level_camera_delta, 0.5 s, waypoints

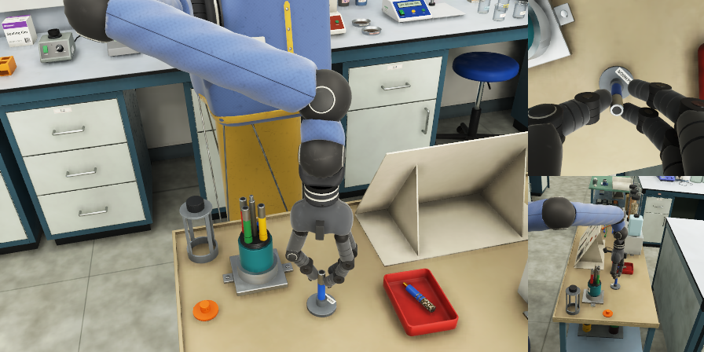R 71 695 711, 0 100 0, 99 0 -16, 12, tips 0 -16 177, 15 23 178, -15 15 179. Camera 1584, -3 55 84, 100 6 0

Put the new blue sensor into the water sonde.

R500500500500500500488t500507499i500500500m500489497
